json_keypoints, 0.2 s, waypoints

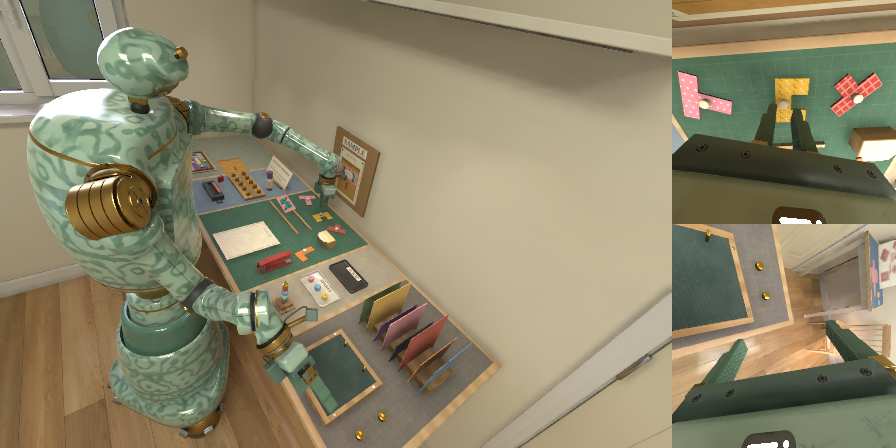R 436 -502 145, 56 -49 -67, 31 -63 72, 110. L 596 295 50, 0 0 -100, 12 -99 0, 21. Base. Camera 327 -767 777, 25 77 -59, 97 -19 15
{"right": {"points": [369.8, -442.7, 225.2, 416.5, -461.0, 98.2, 456.4, -542.6, 191.3]}, "left": {"points": [595.9, 294.6, 170.5, 598.4, 274.1, 50.5, 593.2, 315.0, 50.5]}, "base": [0.0, 0.0, 0.000]}

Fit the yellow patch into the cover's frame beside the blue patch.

{"right": {"points": [369.8, -442.9, 225.0, 416.5, -461.2, 98.1, 456.4, -542.8, 191.1]}, "left": {"points": [596.5, 294.9, 170.9, 598.7, 274.3, 50.9, 593.5, 315.2, 50.9]}}
